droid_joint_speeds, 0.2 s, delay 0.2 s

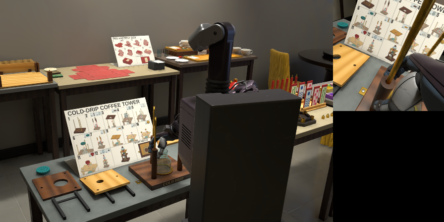R joints 91 30 -118 115 33 -41 109, 466 38 141, -10 38 -92, 97 25 0, 44, tips 12 11 105, 20 67 105, 5 68 106, -9 34 51, -19 34 46. Torso joints 631. Base. Camera -759 437 777, 89 -32 -33, -33 -94 3

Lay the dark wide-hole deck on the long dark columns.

[0.27, 0.25, -0.08, 0.10, 0.27, 0.18, -0.22, 0.12, 0.000, -0.064, 0.000, 0.000, 0.056, 0.000, 0.000, 0.060, 0.000, 0.000, 0.000, 0.000, -0.002, 0.001, 0.006, 0.000, 0.000, 0.000, 0.00]
